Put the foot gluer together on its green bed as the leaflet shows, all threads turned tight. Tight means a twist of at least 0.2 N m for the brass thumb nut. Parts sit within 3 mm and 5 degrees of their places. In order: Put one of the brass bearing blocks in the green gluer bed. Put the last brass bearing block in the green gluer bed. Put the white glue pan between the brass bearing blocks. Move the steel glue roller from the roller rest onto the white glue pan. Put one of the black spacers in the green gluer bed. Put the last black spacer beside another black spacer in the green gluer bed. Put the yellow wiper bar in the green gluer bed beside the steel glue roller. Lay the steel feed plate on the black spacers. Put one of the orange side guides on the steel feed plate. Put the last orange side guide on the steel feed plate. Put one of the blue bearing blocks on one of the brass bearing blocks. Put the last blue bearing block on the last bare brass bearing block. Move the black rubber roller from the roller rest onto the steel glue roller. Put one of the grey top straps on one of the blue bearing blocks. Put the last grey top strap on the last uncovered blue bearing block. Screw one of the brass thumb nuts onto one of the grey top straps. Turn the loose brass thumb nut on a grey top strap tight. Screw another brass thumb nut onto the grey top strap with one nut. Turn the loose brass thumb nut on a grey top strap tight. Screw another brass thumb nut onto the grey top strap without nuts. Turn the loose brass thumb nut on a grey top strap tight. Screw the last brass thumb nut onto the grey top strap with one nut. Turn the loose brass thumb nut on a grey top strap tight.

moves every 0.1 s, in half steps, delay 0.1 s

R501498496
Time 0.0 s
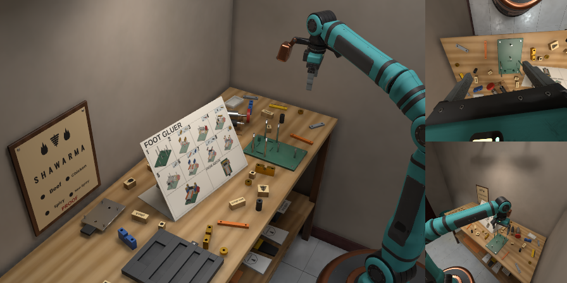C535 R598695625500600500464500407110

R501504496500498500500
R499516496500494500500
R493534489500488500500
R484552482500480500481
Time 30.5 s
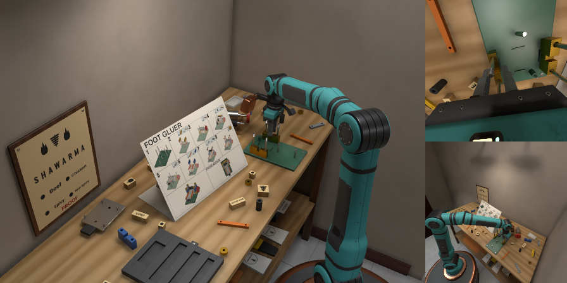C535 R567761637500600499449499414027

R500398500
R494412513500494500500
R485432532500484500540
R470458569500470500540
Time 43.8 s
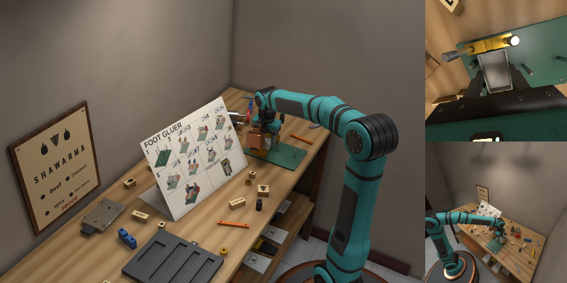C535 R560769625506600507586499449056

hold
hold
hold
R502502498500500500510
hold
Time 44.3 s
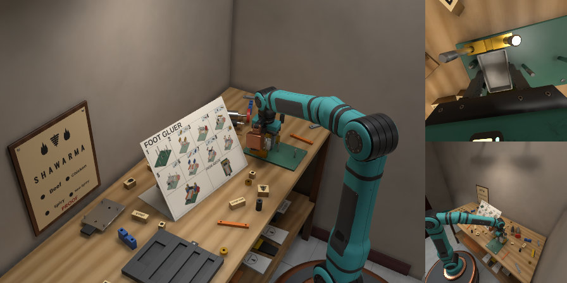C535 R560770625506600507586499449056

hold
hold
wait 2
R500486498
R500472498
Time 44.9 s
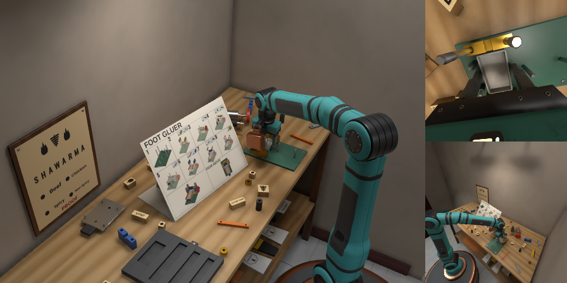C535 R560770625506600507586499449066

R500450498
R500430500500502500500
R501410508500510502500
R501400520498520502489
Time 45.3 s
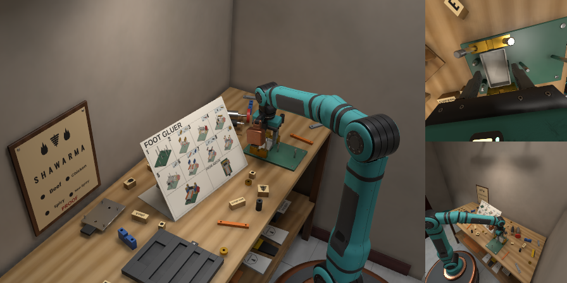C535 R560763625506600507586499449066

R502406545498532502500
R498420572498542502500
R490442602498552502500
R479462622497562504500
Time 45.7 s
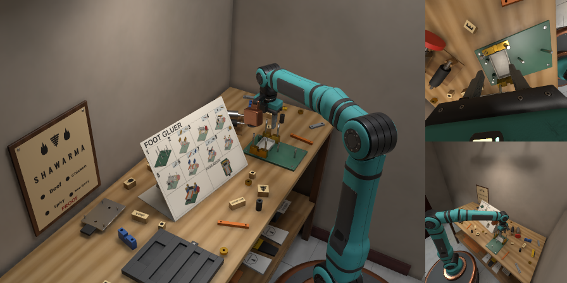C535 R560746632505600505576499435055

R457482631497570506500
R438494629499574506500
R417506620499574506500
R403514606499570504500
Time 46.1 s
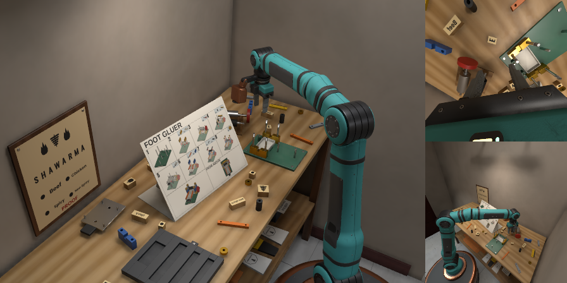C535 R553742655504600501543499410055

R397524587501562504500
R400532565501550504500
R419536543503538505500
R442538526501526504500
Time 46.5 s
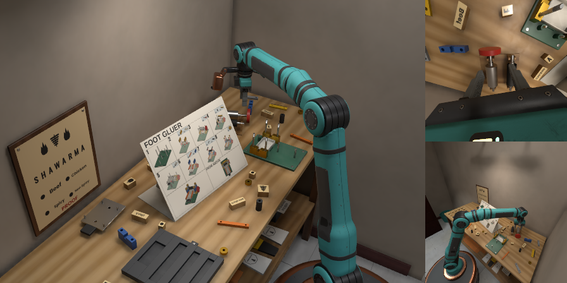C535 R535746672502600499504499400055

R466534513502516502500
R483528506502508502500
R494518499502504500500
R498506498
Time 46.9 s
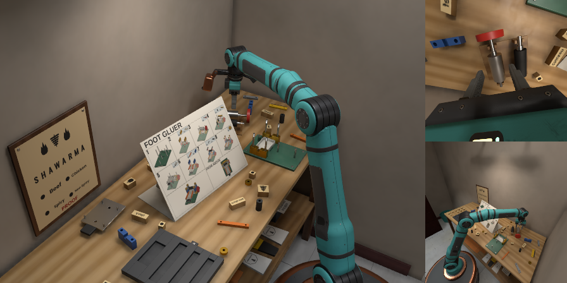C535 R527752676500600500492500400055

hold
hold
hold
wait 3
R498514498
